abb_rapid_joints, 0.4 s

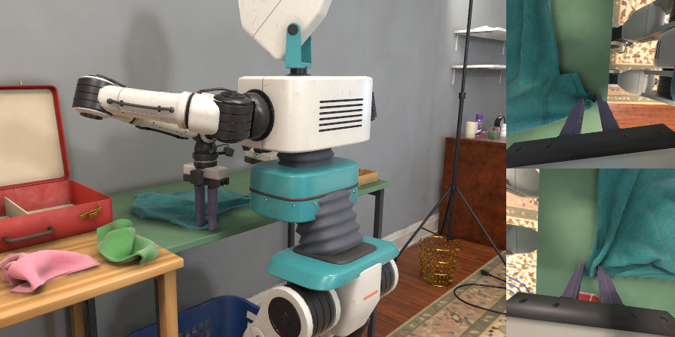R joints 77 43 -89 127 -106 89 -6, 353 -143 17, 7 -1 -100, 100 0 7, 32. L joints 101 41 -116 140 -99 71 19, 268 147 17, 0 0 -100, -99 -17 0, 30. Torso joints 310. Base. Camera -683 855 421, 72 -67 -20, -68 -73 0
T_ROB_R: MoveAbsJ [77.5,42.9,-89.2,126.8,-105.8,89.3,-6.0], vmax, fine, tool0;
T_ROB_R: g_MoveTo 32.1;
T_ROB_L: MoveAbsJ [101.2,40.8,-116.1,140.2,-98.9,71.5,18.7], vmax, fine, tool0;
T_ROB_L: g_MoveTo 30.4;
Set_torso [310.3];
Set_base [0.0,0.0,0.0];

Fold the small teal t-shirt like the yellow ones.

T_ROB_R: MoveAbsJ [77.0,42.7,-89.6,126.4,-106.5,88.9,-6.1], vmax, fine, tool0;
T_ROB_L: MoveAbsJ [100.9,40.8,-116.3,140.0,-99.2,71.4,18.7], vmax, fine, tool0;
Set_base [0.1,0.0,0.0];
